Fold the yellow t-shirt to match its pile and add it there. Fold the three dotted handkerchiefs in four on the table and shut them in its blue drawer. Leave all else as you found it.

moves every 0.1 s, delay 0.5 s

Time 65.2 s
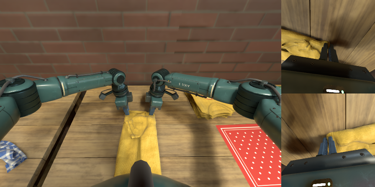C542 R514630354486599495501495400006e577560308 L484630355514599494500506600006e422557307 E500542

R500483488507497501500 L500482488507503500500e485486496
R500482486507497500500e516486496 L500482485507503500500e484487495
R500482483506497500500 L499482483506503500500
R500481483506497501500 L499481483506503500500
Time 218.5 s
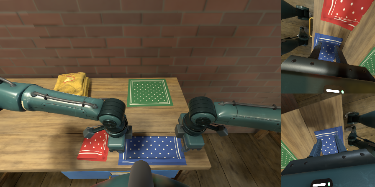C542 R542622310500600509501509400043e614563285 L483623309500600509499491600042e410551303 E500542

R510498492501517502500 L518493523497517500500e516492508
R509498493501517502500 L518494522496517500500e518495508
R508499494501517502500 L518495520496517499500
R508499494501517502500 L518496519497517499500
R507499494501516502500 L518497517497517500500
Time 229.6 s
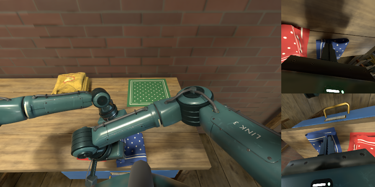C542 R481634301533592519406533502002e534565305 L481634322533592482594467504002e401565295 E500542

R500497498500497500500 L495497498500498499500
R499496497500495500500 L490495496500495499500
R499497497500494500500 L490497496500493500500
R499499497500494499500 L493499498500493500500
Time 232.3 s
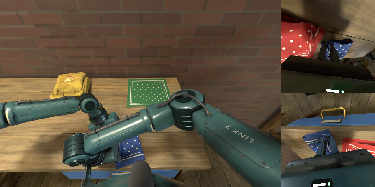C542 R477634299532592523406534493014e530564303 L473635320536592486593466514014e393563289 E500542

R501486500499503515506 L500486500499506516506
R500485500499503515500 L499485500500506515500
R500486500499503513500 L499486500500506514500
R500492500499501508500 L500492500500504509500
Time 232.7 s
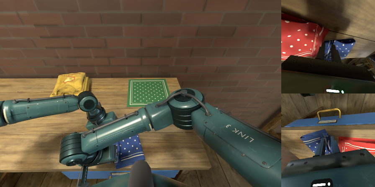C542 R475632299523595521403524495024e533563305 L472632320527595483596475510024e395561292 E500542

hold
R499500500500500500500
hold
hold
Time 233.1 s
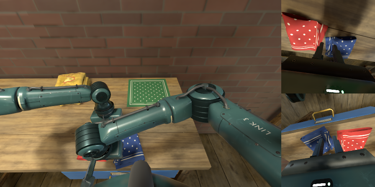C542 R475625299502598520400502499030e545563309 L471626320503598482600498501030e403556299 E500542

hold
hold
L500501499
hold
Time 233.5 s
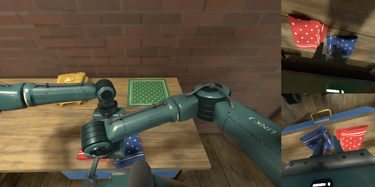C542 R475624299500598519400500499030e547563309 L472625320500598482600500500030e405555300 E500542

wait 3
B501500500
B503500500
B504500500
B505501500
B507501500
B508500500
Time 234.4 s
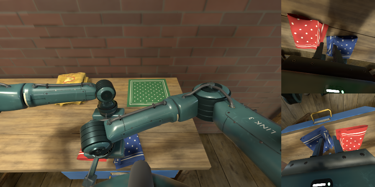C542 R475624299500598519400500499030e547563309 L472625320500598482600500500030e405555300 E500542

L501500501499500500500 B508500500
B509500500
B510500500
L499500500 B510500500
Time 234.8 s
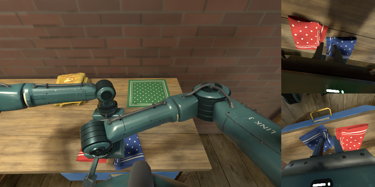C542 R475624299500598519400500499030e547563309 L472625320500598482600500500030e405555301 E500542

B510501500
B510501500
B510500500
B509500500
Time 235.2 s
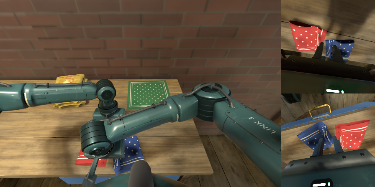C542 R475624299500598519400500499030e547563310 L472625320500598481600500500030e405555301 E500542

B508500500
B508501500
B507501501
B506500501
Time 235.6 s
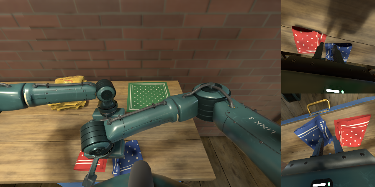C542 R475624299500598519400500499030e547563309 L472625320500598481600500500030e405555301 E500542

B505500500
B504500499
hold
hold
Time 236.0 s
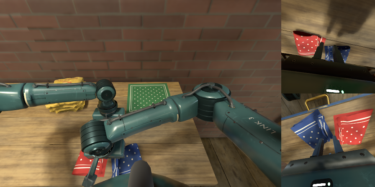C542 R475624299500598519400500499030e547563309 L472625320500598481600500500030e405555300 E500542

hold
B501500500
hold
B502500500
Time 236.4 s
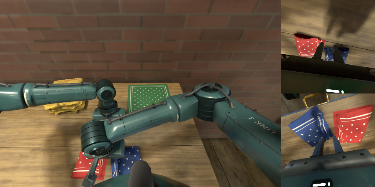C542 R475624299500598519400500499030e547563309 L472625320500598481600500500030e405555300 E500542

hold
B502500501
B503500501
B503500500
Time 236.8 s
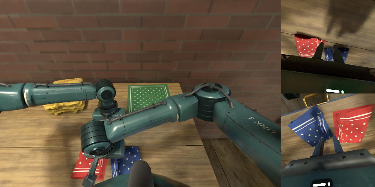C542 R475624299500598519400500499030e547563309 L472625320500598481600500500030e405555300 E500542

B503500499
B504500500
B504500500
B504500500
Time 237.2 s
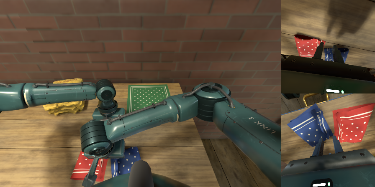C542 R475624299500598519400500499030e547563309 L472625320500598481600500500030e405555301 E500542

B504501500
B504501500
B505500500
B505500500
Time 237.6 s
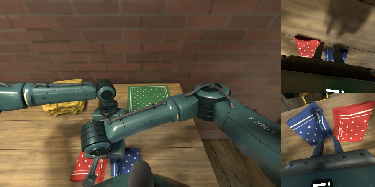C542 R475624299500598519400500499030e547563309 L472625320500598481600500500030e405555301 E500542

B505500500
B495500500
B489500500
B491500500
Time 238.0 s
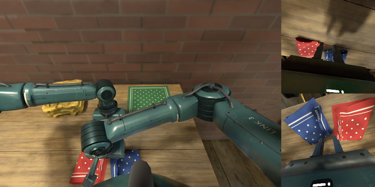C542 R475624299500598519400500499030e547563309 L472625320500598481600500500030e405555301 E500542

hold
R500501502
hold
hold
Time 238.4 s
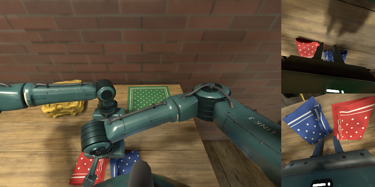C542 R475625299500598519400500499030e547562307 L472625320500598481600500500030e405555299 E500542

hold
hold
hold
hold
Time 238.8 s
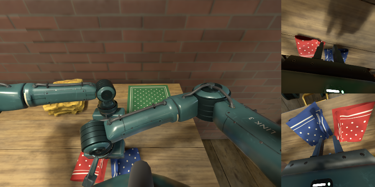C542 R475625299500598519400500499030e547563308 L472625320500598481600500500030e405555300 E500542

hold
hold
hold
hold
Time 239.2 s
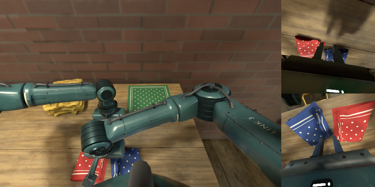C542 R475624299500598519400500499030e547563309 L472625320500598481600500500030e405555300 E500542

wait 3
B498500500
B495500500
B494500500
hold
R507499504500497500500 L500499505500497500500 B502500500
R524496514499491499500 L500495517501491501500
R538493522497486498500 L501492525502486502500
R542492523497484497500 L501492526502483503500
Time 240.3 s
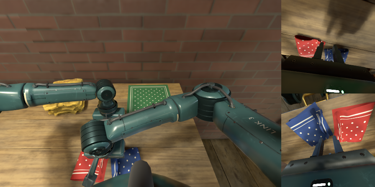C542 R475624299500598519400500499030e547563308 L472625320500598481600500500030e405555300 E500542

R540493522498483497500 L501492526502483503500
R538495523498483497500 L501493526502483502500
R537496523497483498500e538486495 L501495524503483502500
R535496523497483498500e533486494 L501496522503484503500
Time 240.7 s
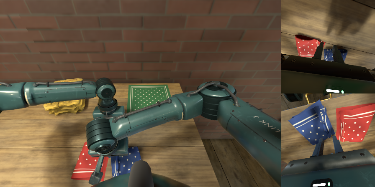C542 R484623304499598517401501487030e558560310 L472623326501598482599502513030e406554301 E500542

R533496523498484497500 L501496521502484503500
R531498523498484497500 L502497520502483502500
R529498523498483497500 L502497519503483502500
R526499522498483497500 L502498516503484502500e508495504
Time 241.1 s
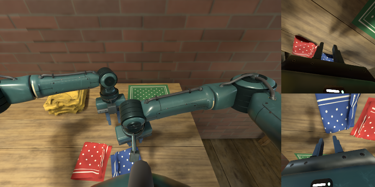C542 R501620315498599514408504461030e576554309 L472620337501599486592504539030e410553303 E500542

R524500522498484498500 L502500514502484502500
R522501522498484499500 L503501513502485502500
R520501522498485499500 L504502512502485501500
R520502522498486499500 L505502512501485500500
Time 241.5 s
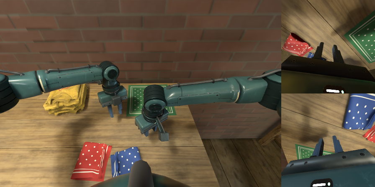C542 R514619324499599511419506442030e588550306 L473619345501599489581506558030e414553305 E500542

R519503522498485499497 L506503512501486500497
R519504522499485499500 L506504511502486501500
R518505522499486499500 L507505510502486501500
R516506522498486500500 L508505510502486501500
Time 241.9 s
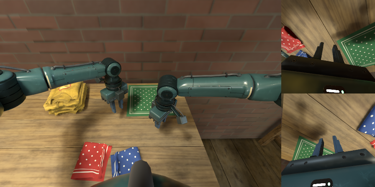C542 R525619335499600507438505422030e594549304 L474619352500600493562505578030e418552307 E500542

R514507522498485500500 L509506510502486501496
R514508521499485499500 L510508509501486500500
R513508521499485499500e492502504 L511509507501486500500
R511509521499485500500e489502506 L511509506502485501500
